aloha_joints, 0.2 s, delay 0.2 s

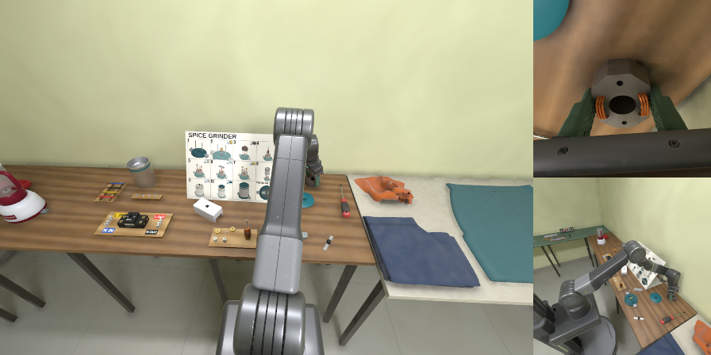R joints 7 70 52 -14 50 60, 752 -192 24, 12 -21 -97, 85 52 0, 54. Torso joints 487. Base. Camera -81 2 738, 76 3 -65, 4 -100 0
[0.123, 1.221, 0.905, -0.249, 0.879, 1.048, 0.49, 0.487, 0.000, 0.000, 0.000]

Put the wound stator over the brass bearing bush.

[0.122, 1.127, 0.903, -0.233, 0.971, 1.021, 0.41, 0.487, 0.000, 0.000, 0.000]
